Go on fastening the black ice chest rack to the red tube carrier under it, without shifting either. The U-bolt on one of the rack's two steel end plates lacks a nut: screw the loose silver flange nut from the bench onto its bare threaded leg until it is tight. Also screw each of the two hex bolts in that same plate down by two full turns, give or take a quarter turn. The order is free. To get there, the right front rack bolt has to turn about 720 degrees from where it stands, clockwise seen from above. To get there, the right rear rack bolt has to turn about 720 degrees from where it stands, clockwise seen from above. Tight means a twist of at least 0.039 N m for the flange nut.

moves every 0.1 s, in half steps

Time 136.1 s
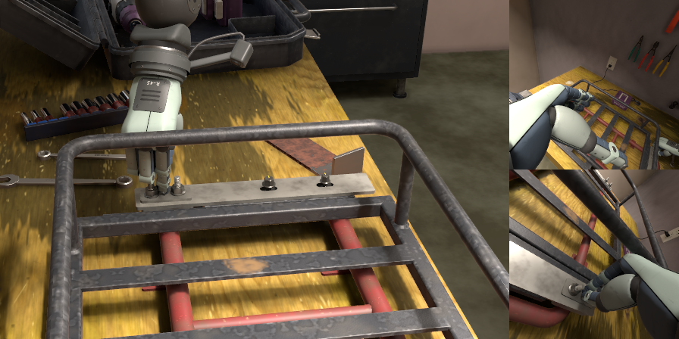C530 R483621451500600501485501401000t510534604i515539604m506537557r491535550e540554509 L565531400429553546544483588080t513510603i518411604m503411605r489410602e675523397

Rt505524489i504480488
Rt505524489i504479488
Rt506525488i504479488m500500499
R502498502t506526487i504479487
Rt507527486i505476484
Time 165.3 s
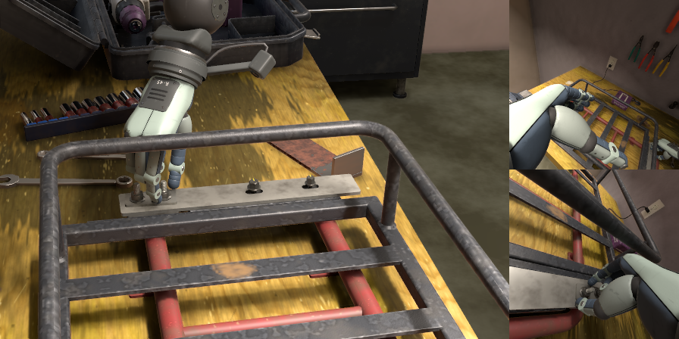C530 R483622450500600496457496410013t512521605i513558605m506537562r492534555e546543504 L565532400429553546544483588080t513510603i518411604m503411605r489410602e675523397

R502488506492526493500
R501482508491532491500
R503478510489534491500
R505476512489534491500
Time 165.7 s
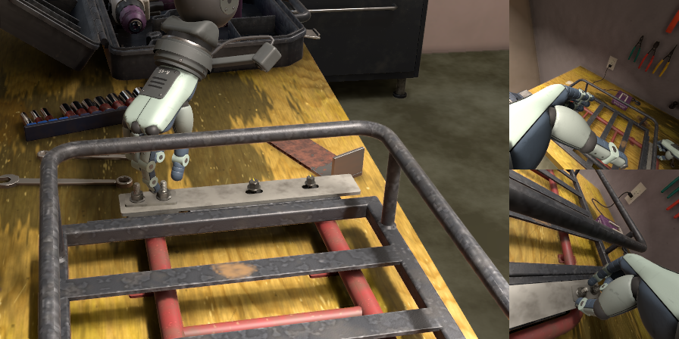C530 R484618451504599488438494422013t512521605i513558605m506537562r492534555e549538505 L565531400429553546544483588080t513510603i518411604m503411605r489410602e675523397

R509478515489534491500
R515480515489534491500
R517482515491530491500
R519484515494518496500
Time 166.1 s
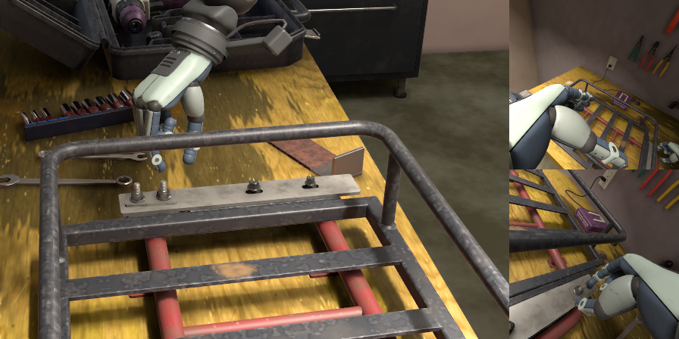C530 R486614454507598480422493438013t512521605i513558605m506537562r492534555e553530506 L565531400429553546544483588080t513510603i518411604m503411605r489410602e675523397

R521486516498508498500
R519488515e514486497
R515492513
R511494511
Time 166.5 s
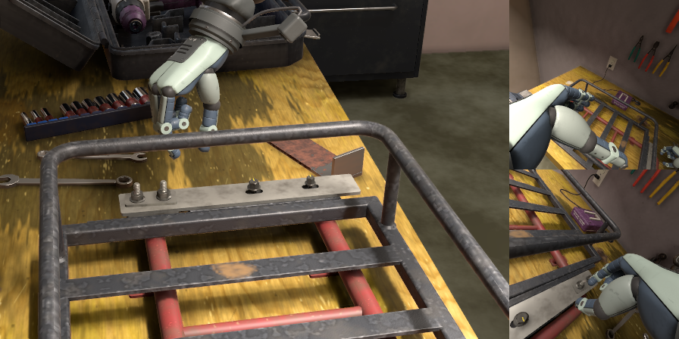C530 R490612457507597478418493444013t512521605i513558605m506537562r492534555e557526506 L565531400429553546544483588080t513510603i518411604m503411605r489410602e675523397

R510496507
R506496504
hold
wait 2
Rt500497500i499505501
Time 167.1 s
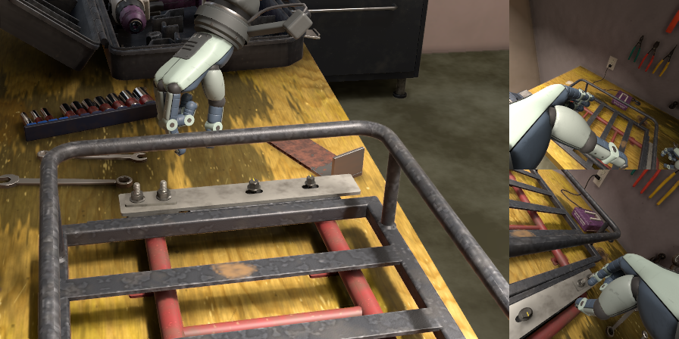C530 R491611457507597478418493443013t512521605i513558605m506537562r492534555e558525506 L565532400429553546544483588080t513510603i518411604m503411605r489410602e675523397

Rt500487502i499515502
Rt500476500i500525500
Rt500473498i500525497
Rt501480497i501516497
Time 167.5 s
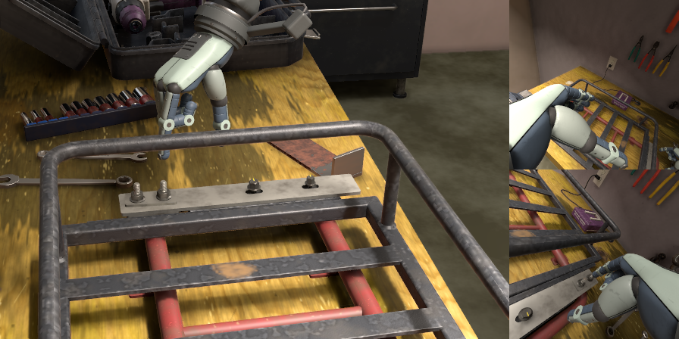C530 R491611457507597478418493443040t512505606i512577607m506537562r492534555e558525506 L565532400429553546544483588080t513510603i518411604m503411605r489410602e675523397

Rt500489498
Rt500496499
hold
Rt500505501i500499500
R506498502t500509500i500496501
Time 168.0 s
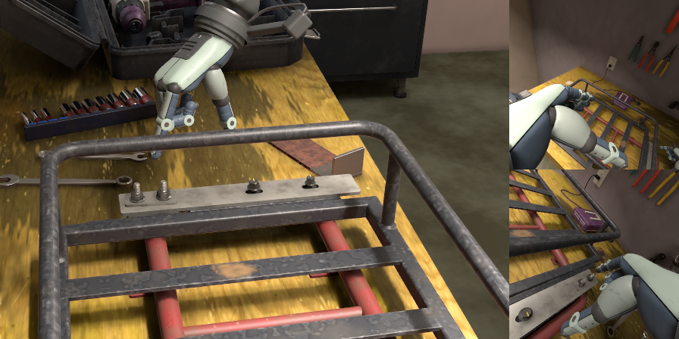C530 R491611458507597478418493443057t513492604i513588604m506537562r492534555e558525506 L565531400429553546544483588080t513510603i518411604m503411605r489410602e675523397

R510500503500500498500t500511496i500493501
R514500501t500511490i500491496
R516502501502500498500t500510488i500489491
R520502503502500496500t500510491i500490488
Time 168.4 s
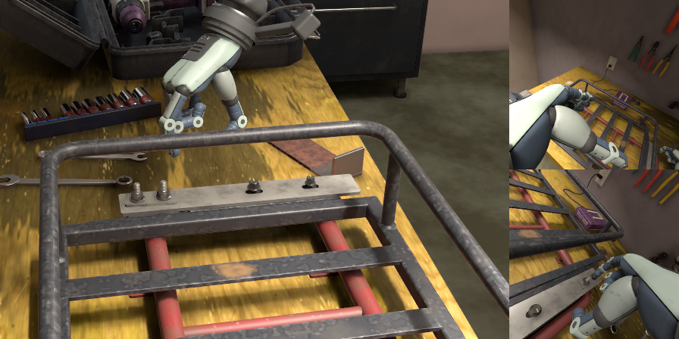C530 R494612457509597479418495443036t513507594i513574599m506537562r492534555e559524506 L565531400429553546544483588080t513510603i518411604m503411605r489410602e675523397

R522504504502500496500t501510494i500491490
R524504502t501510498i500491495
R524502502502500498500i501490498
R524502502502502496500i501490500
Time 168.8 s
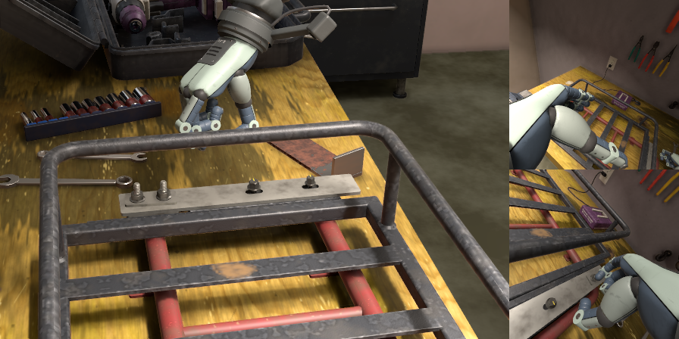C530 R499613458511597480418498443019t514518591i514562592m506537562r492534555e562522505 L565531400429553546544483588080t513510603i518411604m503411605r489410602e675523397

R526504502502502496500t500503500i500495500
R526506502t501505500i501495500
R524506502502500498500t500502499i501494498r500500499
R522506502502500496500t500497500i500499500r500501500
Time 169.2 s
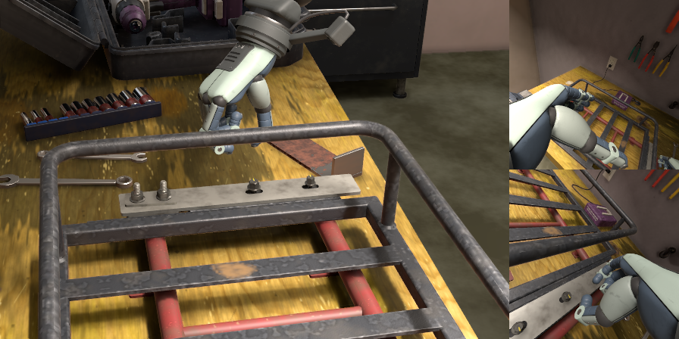C530 R504614458513597482417500444012t514521590i515555591m506537562r491534555e564521503 L565531400429553546544483588080t513510603i518411604m503411605r489410602e675523397

R522508500502500496500t500499500i500500501r500500501
R522510500502500496500t500502499i500498500r500500501
R520512499t501512496i502488495m500500498r500500498
R516512499500500498500t500501500i500501500m499500500r500500499
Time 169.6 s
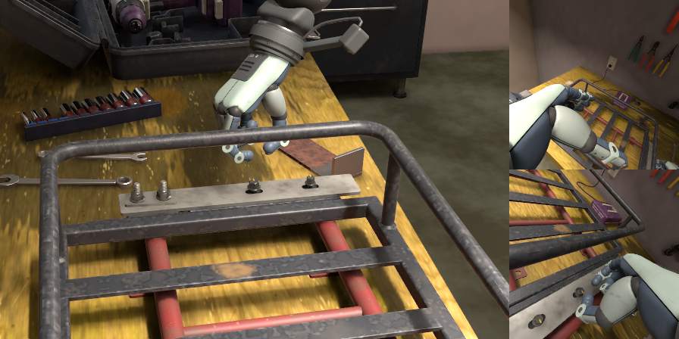C530 R509617457515597483417503444004t515526589i516549589m506537561r492534555e566521502 L565532400429553546544483588080t513510603i518411604m503411605r489410602e675523397

R512514499502502496500t500499501
R508514499502502496500r500500501
R504512496m500500501
R502508498500500498500
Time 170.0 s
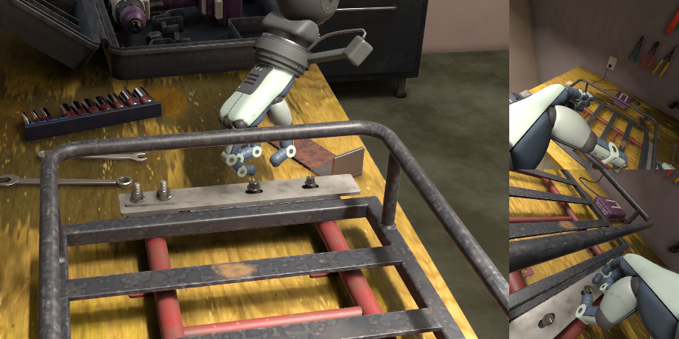C530 R510620456517597484417506445011t514523590i515556592m505537562r492534555e566522500 L565532400429553546544483588080t513510603i518411604m503411605r489410602e675523397

R500504500
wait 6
R500500504
hold
hold
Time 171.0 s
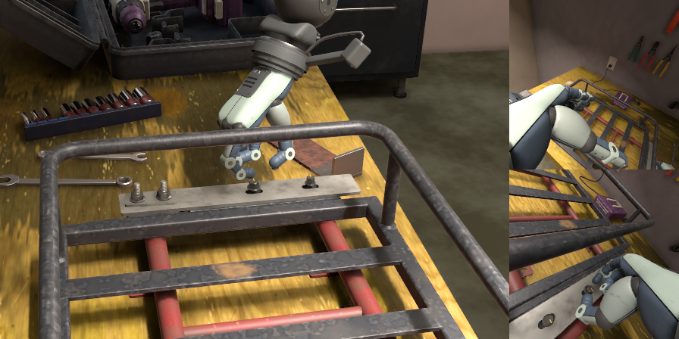C530 R510620456518597484417506445011t514523590i515556592m505537562r492534555e565523500 L565531400429553546544483588080t513510603i518411604m503411605r489410602e675523397

hold
R496506502
R488512501
R488516501
R494518504
